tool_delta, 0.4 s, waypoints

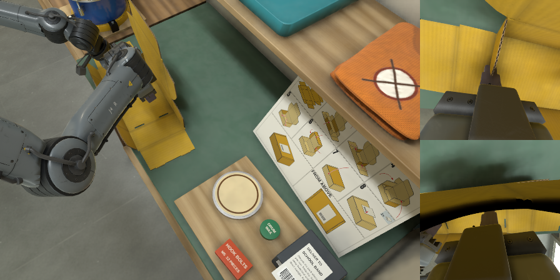R -186 767 595, 15 97 20, 55 9 -83, 0. L -300 819 741, 29 94 17, 51 0 -86, 3. Base. Camera 1638, 0 87 50, 100 1 0

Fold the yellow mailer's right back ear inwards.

R506570468529502512500 L497500509500500500497 B500500500
